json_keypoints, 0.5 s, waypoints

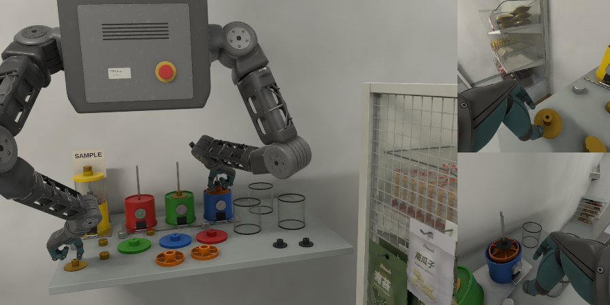R 400 -224 164, 38 17 -91, 44 -90 1, 32, tips 15 14 124, 15 79 125, 7 43 74, -10 40 66. L 150 265 47, 40 -7 -91, -17 -98 0, 23, tips 16 -20 124, 15 -73 125, 7 -44 74, -10 -40 66. Base. Camera -1067 -79 572, 97 -12 -19, -13 -99 -3
{"right": {"points": [354.6, -244.5, 273.0, 388.4, -201.0, 163.4, 411.1, -247.2, 164.1], "thumb": [15.3, 14.5, 123.9], "index": [15.3, 78.9, 125.3], "middle": [6.5, 43.1, 74.3], "ring": [-9.8, 40.0, 65.7]}, "left": {"points": [102.3, 273.3, 156.2, 146.5, 243.2, 46.6, 154.0, 286.0, 46.5], "thumb": [15.5, -19.9, 123.8], "index": [15.3, -73.0, 125.2], "middle": [6.6, -43.8, 74.3], "ring": [-9.7, -40.4, 66.0]}, "base": [0.0, 0.0, 0.000]}

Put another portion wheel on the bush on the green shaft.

{"right": {"points": [179.6, -212.4, 187.7, 202.6, -161.7, 78.3, 234.4, -202.4, 78.4], "thumb": [15.3, 14.3, 123.9], "index": [15.3, 78.7, 125.3], "middle": [6.5, 43.1, 74.4], "ring": [-9.8, 40.3, 65.1]}, "left": {"points": [102.1, 272.9, 156.3, 146.4, 242.8, 46.7, 153.9, 285.6, 46.7], "thumb": [15.6, -19.8, 123.8], "index": [15.3, -72.8, 125.1], "middle": [6.6, -43.9, 73.7], "ring": [-9.7, -40.4, 66.1]}, "base": [-0.2, -0.1, 0.000]}
